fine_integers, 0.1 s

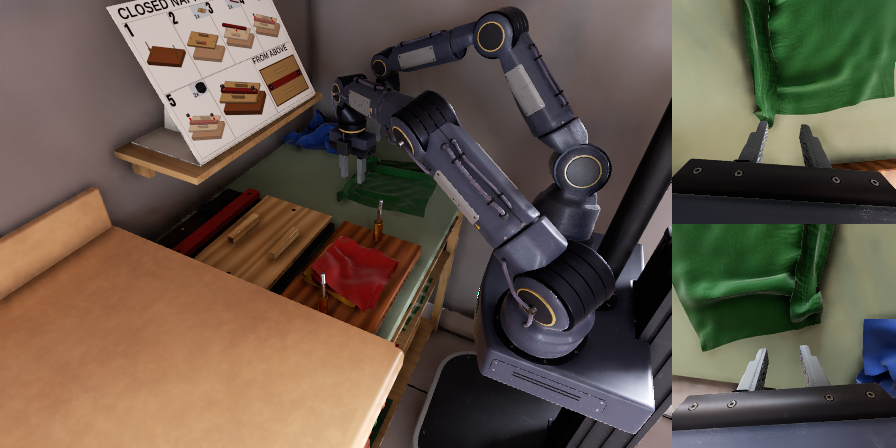R 561 -354 76, -5 -9 -99, 98 19 -7, 40. L 560 -110 76, -5 0 -100, -98 17 5, 40. Base. Camera 161 797 680, 35 -71 -61, -89 -45 1
56074,-35383,7556,19861,24056,-1570,3982,55967,-10987,7591,19971,-23754,-570,3988,0,0,0

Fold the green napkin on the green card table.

53944,-35737,7848,21059,22710,-1316,4282,53544,-11286,7911,21726,-22452,-318,4288,-4,-4,0
